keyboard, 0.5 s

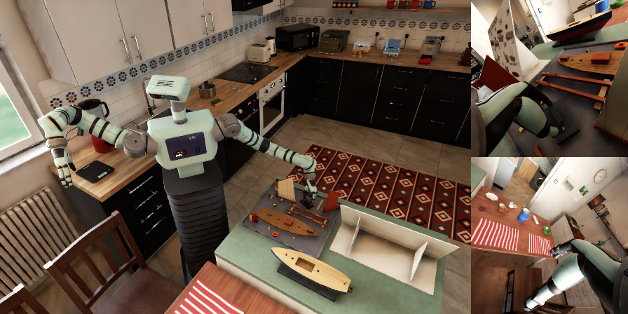R -657 623 803, 0 100 0, 28 0 -96, 81, tips 13 -10 103, 18 89 104, 3 90 105. L 320 1124 1120, -27 95 -15, -47 0 88, 24, tips 13 -14 104, 13 -64 105, 5 -36 62. Base. Camera 1164, -4 58 81, 100 7 0

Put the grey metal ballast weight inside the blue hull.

R> a1 L> f10 x1
